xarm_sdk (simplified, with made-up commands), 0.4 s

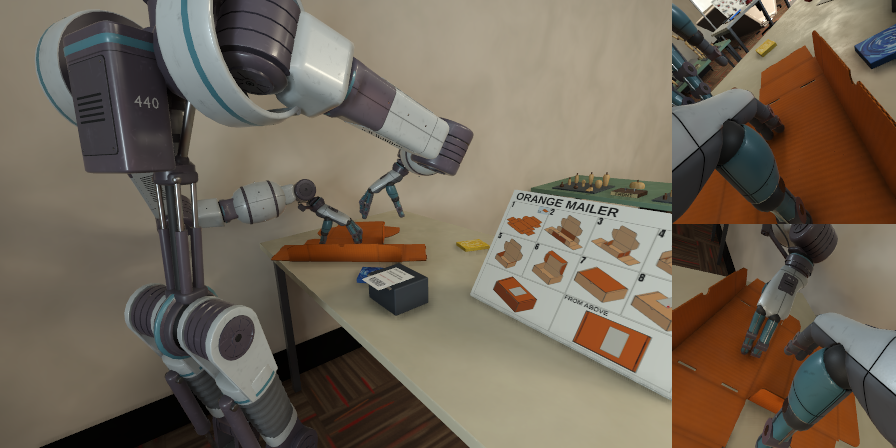R 737 -75 120, 0 0 -100, -30 95 0, 119, tips 22 -14 152, 30 127 154, 6 130 154. L 615 50 19, 2 -2 -100, -47 88 -2, 115, tips 22 14 152, 30 -123 155, 6 -120 152. Base. Camera -433 -581 481, 82 50 -29, 50 -86 -9
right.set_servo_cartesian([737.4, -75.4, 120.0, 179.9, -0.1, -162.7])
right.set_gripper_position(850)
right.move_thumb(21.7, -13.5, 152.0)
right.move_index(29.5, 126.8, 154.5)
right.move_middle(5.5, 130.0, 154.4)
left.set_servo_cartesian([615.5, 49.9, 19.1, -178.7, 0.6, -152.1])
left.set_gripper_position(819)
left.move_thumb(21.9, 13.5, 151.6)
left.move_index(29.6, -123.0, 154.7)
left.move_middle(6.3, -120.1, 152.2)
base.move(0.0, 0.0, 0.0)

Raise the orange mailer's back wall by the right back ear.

right.set_servo_cartesian([741.7, -70.9, 108.1, 181.0, 0.7, -162.2])
right.set_gripper_position(695)
right.move_thumb(20.9, 0.5, 152.9)
right.move_index(29.4, 116.1, 154.8)
right.move_middle(5.5, 114.3, 154.4)
left.set_servo_cartesian([613.0, 52.3, -6.9, -180.4, -0.3, -152.3])
left.set_gripper_position(712)
left.move_thumb(21.8, 7.2, 153.3)
left.move_index(29.5, -122.5, 155.3)
left.move_middle(5.9, -123.9, 154.7)
